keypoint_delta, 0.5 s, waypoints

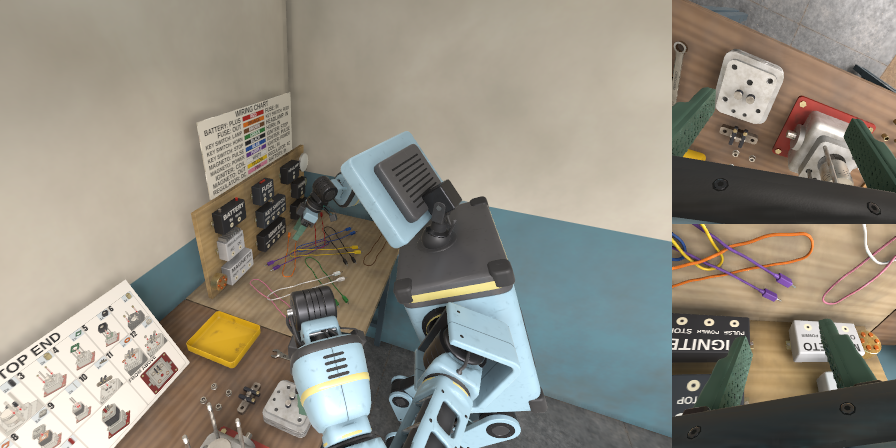R -123 695 1077, -50 87 -3, 6 0 -100, 58. L -25 642 428, 0 100 0, -20 0 -98, 110. Base. Camera 870, 2 52 85, 100 -4 0

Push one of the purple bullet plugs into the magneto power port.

R434584543506505402552504480 L500500500 B500500500
